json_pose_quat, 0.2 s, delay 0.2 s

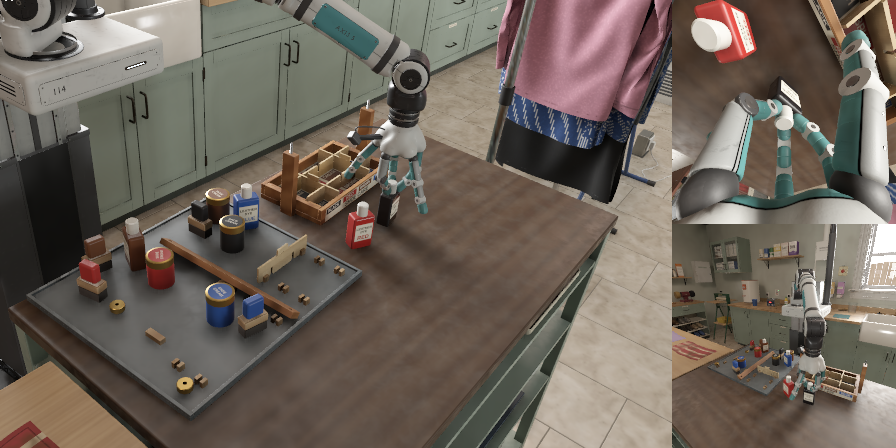R 693 344 979, 0 0 -100, 5 100 0, 16, tips 0 -17 146, 92 -30 144, 9 13 146, -9 12 146, -95 -31 143. Base. Camera 1215 -725 1683, -43 70 -57, 82 57 9
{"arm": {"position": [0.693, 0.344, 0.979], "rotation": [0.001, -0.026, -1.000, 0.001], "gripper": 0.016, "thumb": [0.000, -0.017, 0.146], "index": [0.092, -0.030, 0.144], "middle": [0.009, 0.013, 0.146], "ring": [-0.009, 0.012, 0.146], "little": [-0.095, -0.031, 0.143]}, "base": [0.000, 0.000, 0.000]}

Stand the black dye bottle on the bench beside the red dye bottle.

{"arm": {"position": [0.694, 0.343, 0.971], "rotation": [0.001, -0.034, -0.999, 0.001], "gripper": 0.002, "thumb": [0.000, -0.008, 0.141], "index": [0.093, -0.030, 0.144], "middle": [0.005, 0.006, 0.142], "ring": [-0.004, 0.005, 0.142], "little": [-0.099, -0.032, 0.141]}}
